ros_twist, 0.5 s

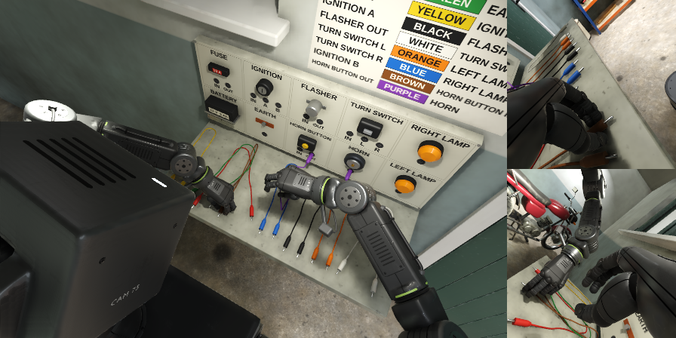R 439 -8 172, 7 50 -87, -10 87 49, 21, tips 13 22 104, 20 56 105, 6 56 105, -8 33 56, -18 32 50. L 395 133 13, 0 0 -100, -8 100 0, 15, tips 12 -25 105, 20 -52 106, 5 -52 106, -8 -33 55, -18 -33 50. Base. Camera 80 -153 868, 47 27 -84, 49 -87 -1

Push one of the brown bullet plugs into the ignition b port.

right_twist: {linear: {x: -0.001, y: 0.000, z: 0.000}, angular: {x: 0.00, y: 0.00, z: 0.00}}
right_gripper: {position: 0.021}
right_thumb: {thumb_x: 0.000, thumb_y: 0.000, thumb_z: 0.000}
right_index: {index_x: 0.000, index_y: 0.000, index_z: 0.000}
right_middle: {middle_x: 0.000, middle_y: 0.000, middle_z: 0.000}
right_ring: {ring_x: 0.000, ring_y: 0.000, ring_z: 0.000}
right_little: {little_x: 0.000, little_y: 0.000, little_z: 0.000}
left_twist: {linear: {x: 0.001, y: -0.001, z: -0.001}, angular: {x: 0.00, y: 0.00, z: 0.00}}
left_gripper: {position: 0.000}
left_thumb: {thumb_x: 0.000, thumb_y: -0.010, thumb_z: 0.000}
left_index: {index_x: 0.000, index_y: 0.011, index_z: -0.001}
left_middle: {middle_x: 0.000, middle_y: 0.011, middle_z: -0.001}
left_ring: {ring_x: 0.000, ring_y: 0.000, ring_z: 0.000}
left_little: {little_x: 0.000, little_y: 0.000, little_z: 0.000}
cmd_vel: {linear: {x: 0.000, y: 0.000}, angular: {z: 0.000}}
